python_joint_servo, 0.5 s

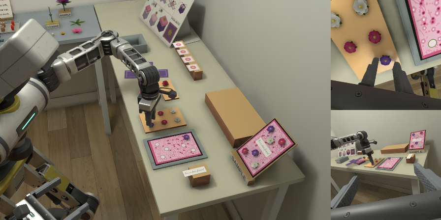R joints 6 19 37 139 -77 88 -25, 334 -200 180, 48 87 -7, 87 -49 -2, 110. L joints 101 60 -99 106 -84 90 39, 429 279 43, 0 0 -100, -12 -99 0, 30. Torso joints 288. Base. Camera 692 -668 929, -16 74 -65, 98 21 0
right.servo_j([0.100, 0.331, 0.649, 2.420, -1.347, 1.536, -0.442])
right.gripper.move(0.110)
left.servo_j([1.770, 1.047, -1.722, 1.851, -1.471, 1.566, 0.678])
left.gripper.move(0.030)
torso.move(0.288)
base.move(0.000, 0.000, 0.000)

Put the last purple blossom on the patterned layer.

left.servo_j([1.732, 1.049, -1.735, 1.850, -1.501, 1.528, 0.674])
